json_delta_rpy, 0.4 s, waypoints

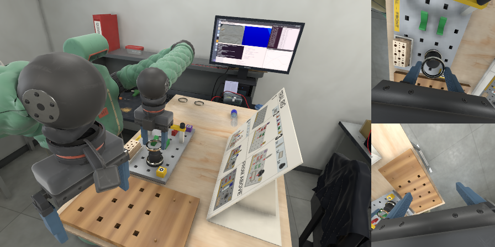R 628 -687 1275, 0 0 -100, -31 -95 0, 110. L 597 -370 1176, 0 1 -100, 100 -5 0, 57. Base. Camera 816 -862 1581, -20 83 -52, 96 27 6

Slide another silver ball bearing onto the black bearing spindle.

{"right": {"position": {"x": -0.2, "y": 2.2, "z": 1.5}, "rotation": {"roll": -0.1, "pitch": -0.1, "yaw": 0.0}}, "left": {"position": {"x": 0.7, "y": 0.8, "z": -17.1}, "rotation": {"roll": -0.2, "pitch": -0.1, "yaw": 0.0}, "grip": 0.42}, "base": {"forward": 0.0, "left": -0.1, "turn_left": 0.0}}
